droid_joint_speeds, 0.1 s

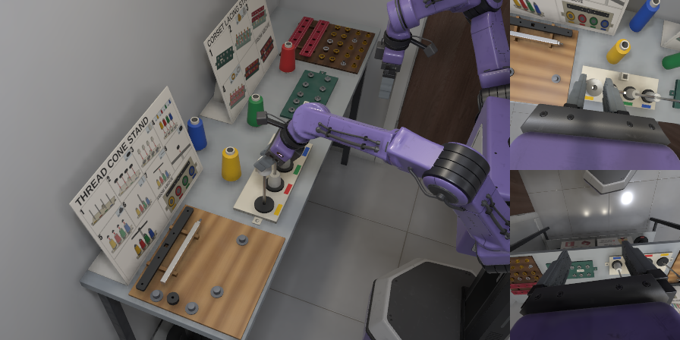R joints 152 50 63 112 -4 -122 98, 379 -191 259, 0 0 -100, 0 100 0, 94. L joints 150 12 30 88 122 49 24, 636 125 196, 54 -5 -84, -10 -100 0, 32. Torso joints 584. Base. Camera 405 960 1131, 19 -64 -75, -96 -29 0

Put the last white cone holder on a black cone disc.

[0.00, 0.00, 0.00, 0.00, 0.00, 0.00, 0.00, 0.00, -0.04, -0.01, -0.03, 0.06, -0.03, -0.12, 0.09, 0.71, 0.000, 0.000, 0.000, 0.00]
